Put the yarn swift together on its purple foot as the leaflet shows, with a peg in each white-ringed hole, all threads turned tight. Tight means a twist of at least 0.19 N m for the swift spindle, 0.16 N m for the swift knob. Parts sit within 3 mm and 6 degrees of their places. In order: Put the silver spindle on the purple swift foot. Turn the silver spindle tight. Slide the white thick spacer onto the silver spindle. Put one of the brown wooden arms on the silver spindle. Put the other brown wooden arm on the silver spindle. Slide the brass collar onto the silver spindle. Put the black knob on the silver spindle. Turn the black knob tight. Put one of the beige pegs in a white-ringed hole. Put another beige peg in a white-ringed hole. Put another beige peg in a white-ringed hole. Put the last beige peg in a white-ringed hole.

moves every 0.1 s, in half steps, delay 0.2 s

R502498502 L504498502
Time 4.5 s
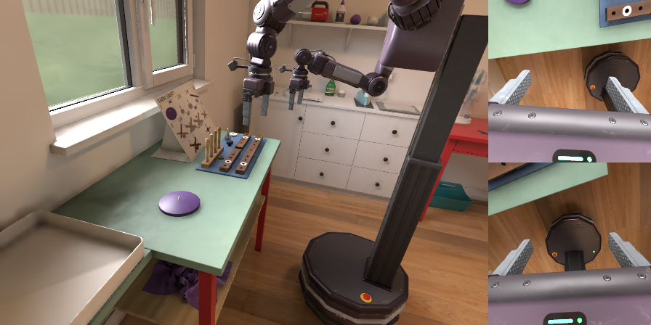C527 R567589572500600500548500588110e654558577 L515573467500600500548500588110e567461432

hold
R496494504502498504500
R485488508507496509500
R471480513512494515500
R460470519516492520500
R450462520521490524500
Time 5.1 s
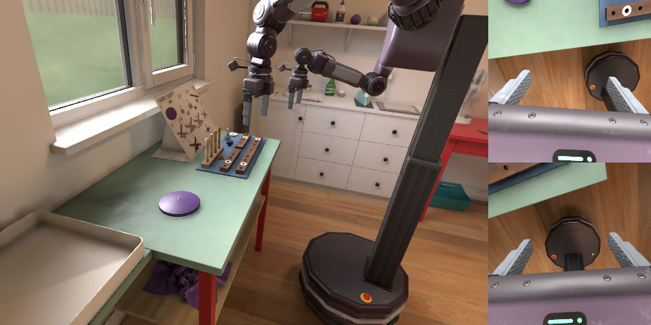C527 R565587573497600503547499589110e654558578 L516573468500600500548500588110e567461432

R444454521524488529500
R438446519526484533500
R433438516528480535500
R433434510528476537500
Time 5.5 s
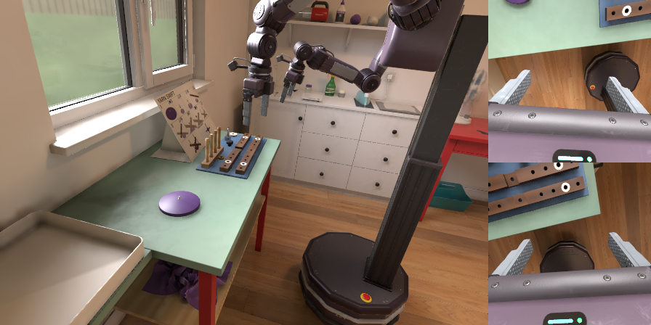C527 R553579577478596517540493591110e649555588 L515573468500600500548500588110e567461432

R436432503529472539500
R443434498528468537500
R451442498526466533500e474446573
R461454496525464527500e477436579
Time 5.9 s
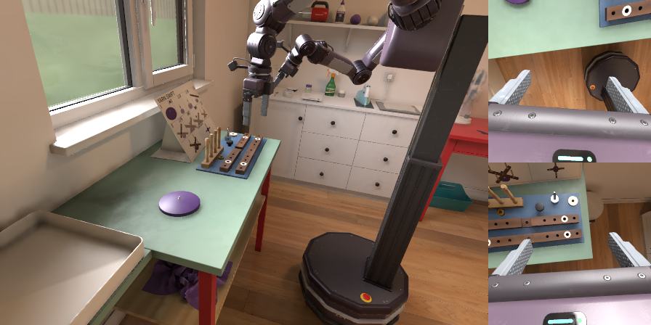C527 R538565579448580530527481595110e643548603 L515573468500600500548500588110e567461432

R476470501522462520500e483430578
R489486509522462514500e493424577
R505502522519464504500e501418574
R521516540516468496500e510412569 L504496500
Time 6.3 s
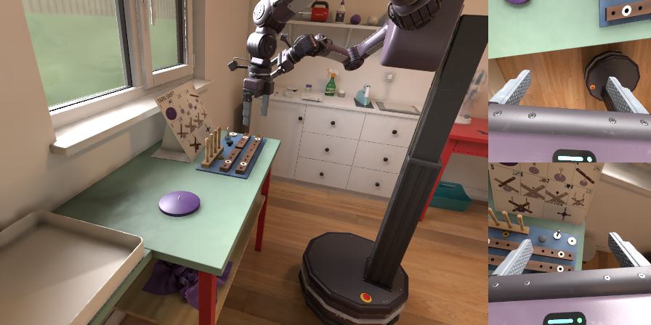C527 R528555579423559525503464593110e638530625 L515573468500600500548500588110e567461432

R535528560513476486500e518412564
R550536581510482479500e523408556
R566540599507490473500e532408549
R582540613504498467500e541414542
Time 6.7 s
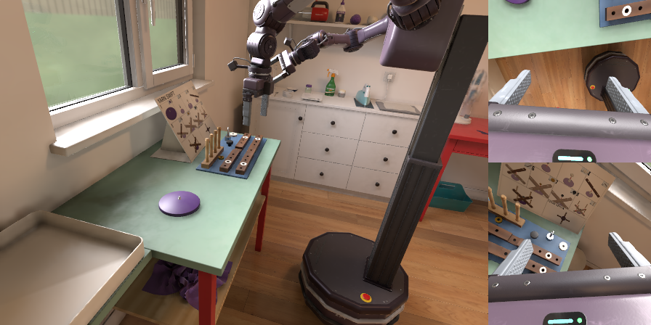C527 R533560589422561515481454586110e642510640 L516573468500600500548500588110e567461432

R597536622500506466500e550420534
R609530622496516464500e552426528
R620524615492522463500e553432520
R625516606490526465500e556442516
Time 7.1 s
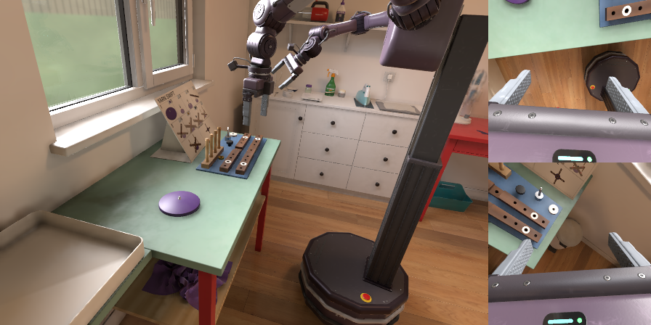C527 R552569615439578517470458586110e655491649 L515573468500600500548500588110e567461432

R629510592486530467500e558456511
R630508576484534470500e557464505
R624504558483534472500e553472502
R615500541483534474500e544476499
